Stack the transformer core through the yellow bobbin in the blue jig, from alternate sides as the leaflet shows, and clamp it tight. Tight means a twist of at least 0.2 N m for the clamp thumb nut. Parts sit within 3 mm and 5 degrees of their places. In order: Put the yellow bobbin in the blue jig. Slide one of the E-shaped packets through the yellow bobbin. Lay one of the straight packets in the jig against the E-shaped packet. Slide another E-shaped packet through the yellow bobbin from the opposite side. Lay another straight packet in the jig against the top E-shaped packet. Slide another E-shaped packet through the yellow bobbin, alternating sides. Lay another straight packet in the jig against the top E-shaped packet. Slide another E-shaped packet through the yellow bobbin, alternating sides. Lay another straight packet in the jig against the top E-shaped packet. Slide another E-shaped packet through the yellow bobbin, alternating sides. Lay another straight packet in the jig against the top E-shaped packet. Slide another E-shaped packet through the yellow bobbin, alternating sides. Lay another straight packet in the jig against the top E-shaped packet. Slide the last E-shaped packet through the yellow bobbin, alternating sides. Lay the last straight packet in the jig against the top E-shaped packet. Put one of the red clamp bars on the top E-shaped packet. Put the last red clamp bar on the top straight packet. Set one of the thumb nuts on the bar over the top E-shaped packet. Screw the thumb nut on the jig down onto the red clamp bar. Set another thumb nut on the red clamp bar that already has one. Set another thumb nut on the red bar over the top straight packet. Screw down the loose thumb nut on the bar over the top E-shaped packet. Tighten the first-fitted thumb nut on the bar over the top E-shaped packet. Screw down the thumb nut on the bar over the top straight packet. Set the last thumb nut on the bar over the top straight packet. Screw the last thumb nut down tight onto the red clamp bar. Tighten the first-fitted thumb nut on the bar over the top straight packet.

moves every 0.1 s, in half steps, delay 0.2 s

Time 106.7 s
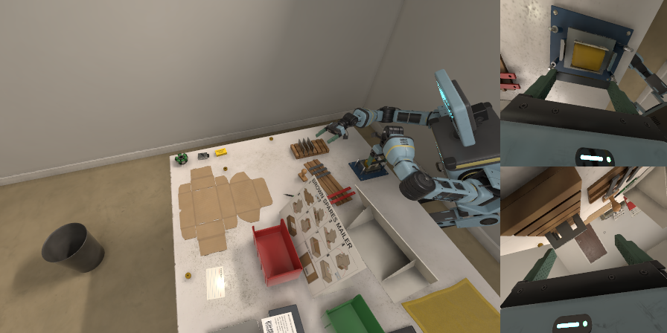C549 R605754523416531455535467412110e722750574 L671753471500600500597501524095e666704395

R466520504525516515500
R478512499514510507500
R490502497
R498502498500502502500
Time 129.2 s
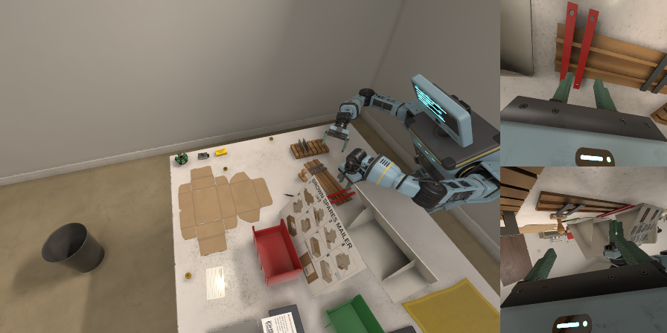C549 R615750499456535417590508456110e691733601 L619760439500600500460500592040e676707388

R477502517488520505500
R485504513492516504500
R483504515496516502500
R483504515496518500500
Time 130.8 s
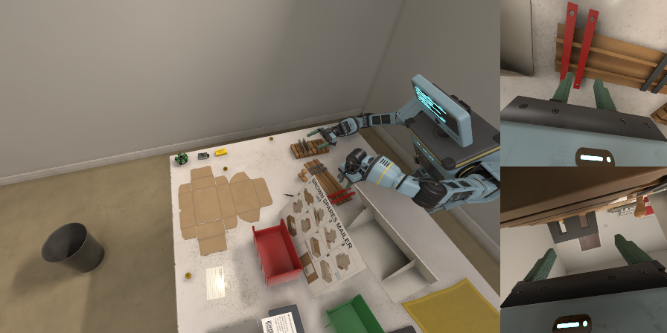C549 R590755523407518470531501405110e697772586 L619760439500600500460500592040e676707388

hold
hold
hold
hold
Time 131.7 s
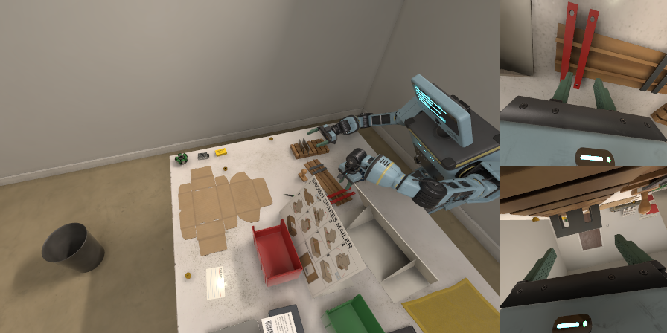C549 R590754523407519470531501405110e696771586 L619760439500600500460500592040e676707388

R500420500
R500422500e470460502
R500434500e474464503
R500452500
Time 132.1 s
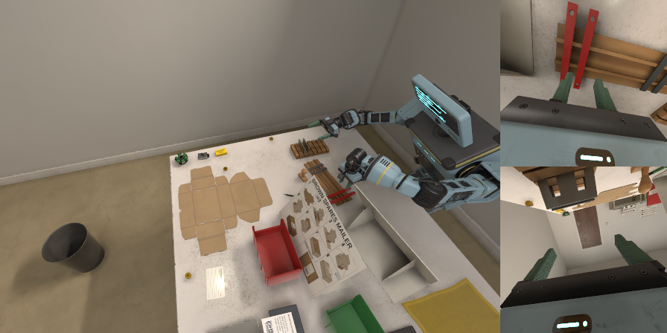C549 R590738523407519470531501405110e690765586 L619760439500600500460500592040e676707388

R500472500
hold
R500496500
hold
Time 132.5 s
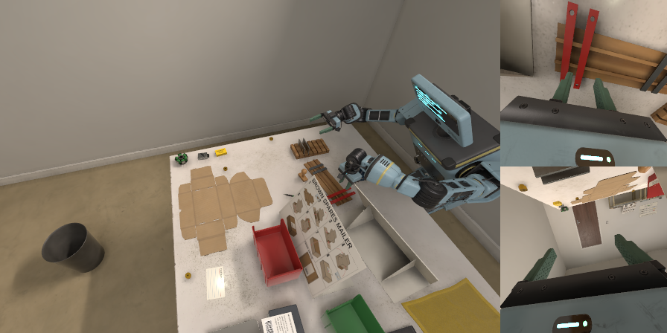C549 R590727523407519470531501405110e686759586 L619760439500600500460500592040e676707388

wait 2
R500502496500498500500
R503500488500494502500
R505500478504490502500
R508498466506486504500
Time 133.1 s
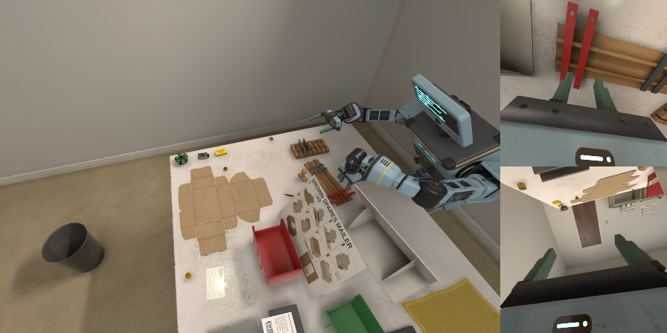C549 R590727522407519469532501405110e685759586 L619760439500600500460500592040e676707388

R510496456506480506500
R515496447508474506500e494484504
R519494439510470509500e492480506
R526494431509468511500e492482504
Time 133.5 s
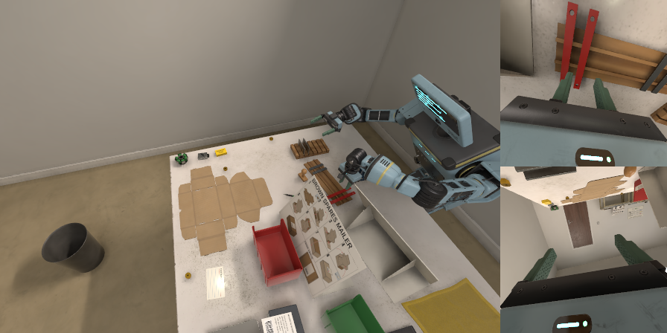C549 R591727515410517460542506409110e685759586 L619760439500600500460500592040e676707388

R530492427507466512500e492484502
R536488426505462516500e492482502
R540488426503462518500e490480501
R544484428501462520500e490476501
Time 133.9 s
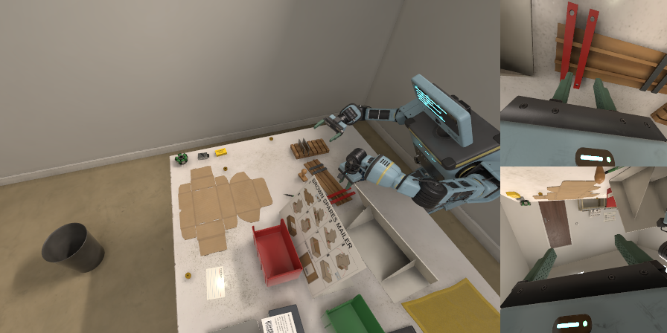C549 R597725501421514441561515422110e683755586 L619760439500600500460500592040e676707388

R546478434499464522500e490474501
R545474440495466524500e490474503
R543474450491470524500e490472503
R536470462487476521500e492470504
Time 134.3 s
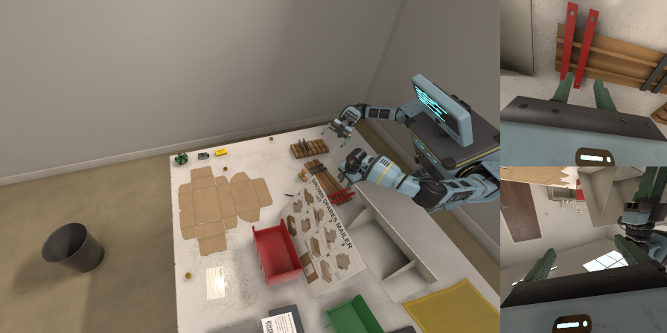C549 R606722485439504421577527442110e680750586 L619760439500600500460500592040e676707388

R530466472485484521500e492470504
R519466483483490519500e492468504
R508468492481496515500e496468506
R496470506481504511500e496468506
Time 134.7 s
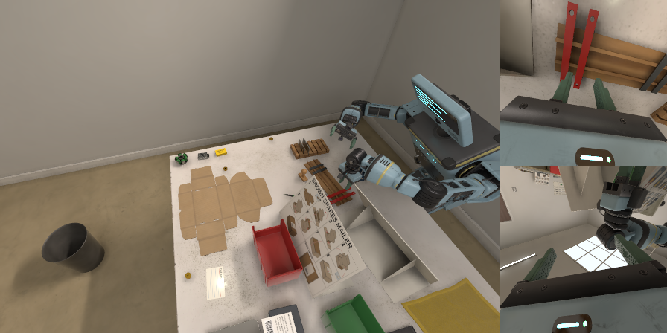C549 R614715476455488412581536454110e678744587 L619760439500600500460500592040e676707388

R487474513482510507500e498470506
R477478523484516501500e500468508
R470484528486520497500
R464492536488522491500
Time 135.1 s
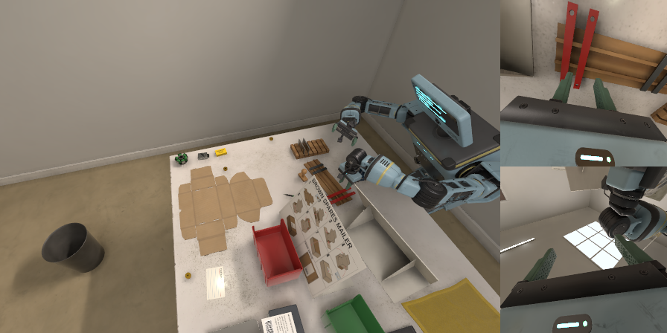C549 R613709477455471415577536447110e677737588 L619760439500600500460500592040e676707388

R462496540491522487500
R462502542493522486500
R461508546495524482500
R463514548497524480500
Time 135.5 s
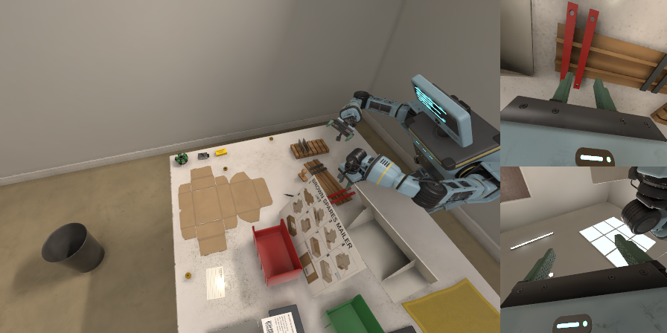C549 R606706484441467427569527432110e678730590 L619760439500600500460500592040e676707388

R467518548497524478500
R469524548499524478500
R471528549499522476500
R475530549501520476500
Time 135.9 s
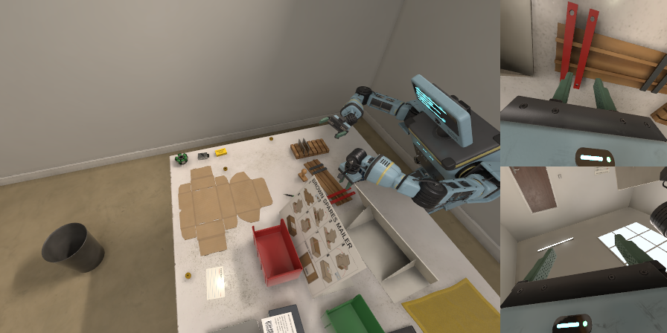C549 R598709495424475440558515420110e680723593 L619760439500600500460500592040e676707388

R479532549501520478500
R483532547501520478500
R486534545503520476500
R490534542505518478500
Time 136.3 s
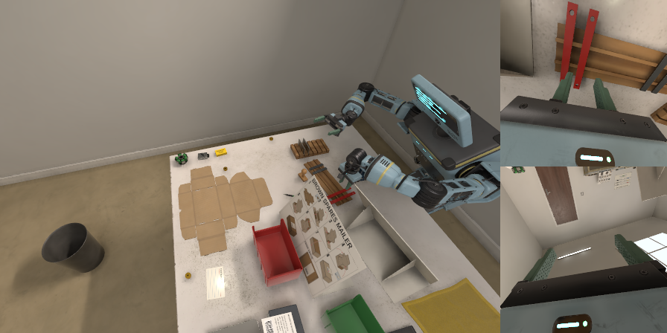C549 R593714505413487452548507413110e683719596 L619760439500600500460500592040e676707388

R494534540505514480500
R496532536503512482500
R498528530503512484500
R501526526503510484500
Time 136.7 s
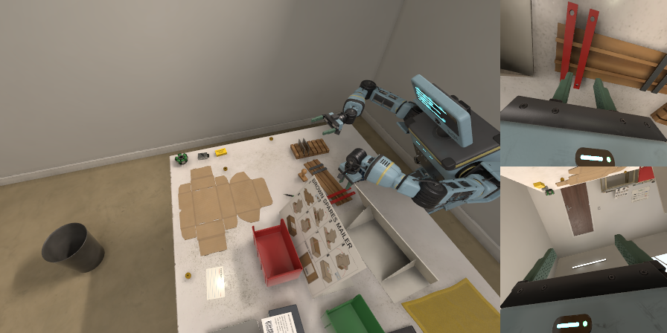C549 R590723516406505465535502406110e686716598 L619760439500600500460500592040e676707388

R503522522503508486500
R503518518503506490500
R501514514502504492500
R499510510500504494500
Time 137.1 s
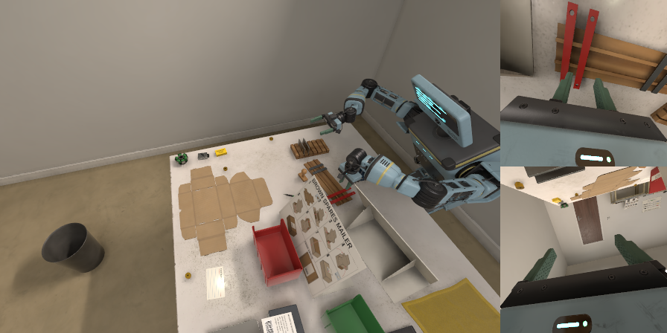C549 R590729522405516473528500404110e687715599 L619760439500600500460500592040e676707388

hold
hold
hold
R500510500
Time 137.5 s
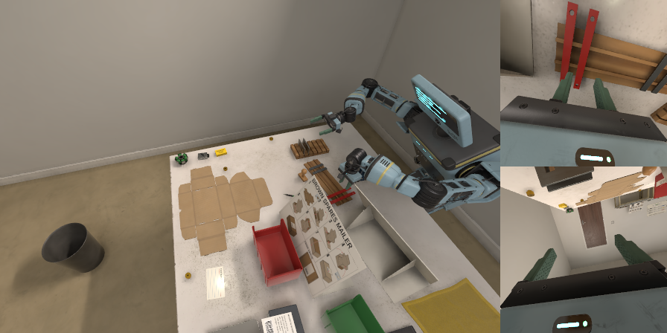C549 R591731524405520475525500403110e688714599 L619760439500600500460500592040e676707388

R500526500
R498550500500500498500e492512494
R496570500e492520496
R494586498e488530493
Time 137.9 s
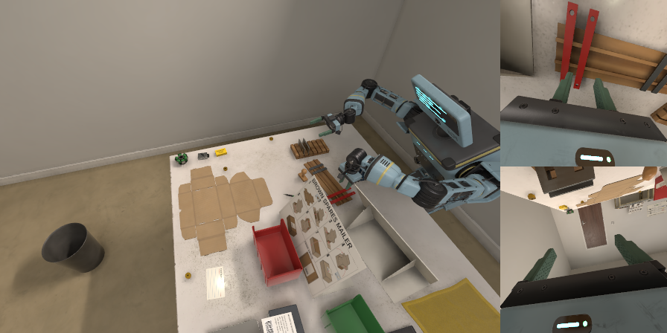C549 R591735524405521475525500403110e688716599 L619760439500600500460500592040e676707388

R492592498
R490576499
R490556499
R492530498
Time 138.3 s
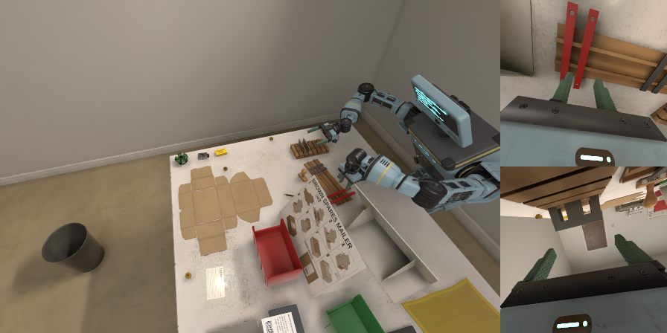C549 R589753524405521475525500403110e685722598 L619760439500600500460500592040e676707388

R494512498
R496502500
hold
hold
